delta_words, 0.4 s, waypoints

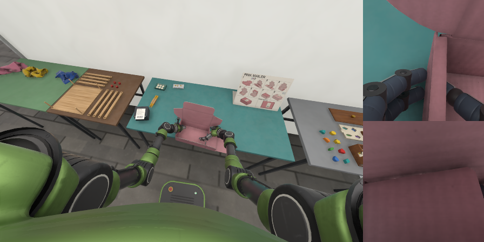R 181 925 462, -77 61 20, -27 -3 -96, 108, tips 0 -63 146, 12 62 147, -12 62 147. L -15 919 531, 16 75 64, 97 2 -26, 8, tips 0 20 144, 12 -4 146, -12 -5 146. Base. Camera 1748, 0 85 53, 100 0 0

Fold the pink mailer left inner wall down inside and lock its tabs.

R left 1 down 6 near 3 tipaway 2 ccw 1 tipright 1 close 2t500499500i500495501m500500500 L down 1 away 1 tipaway 0 open 30t500513501i500480500m500481501 B500500500
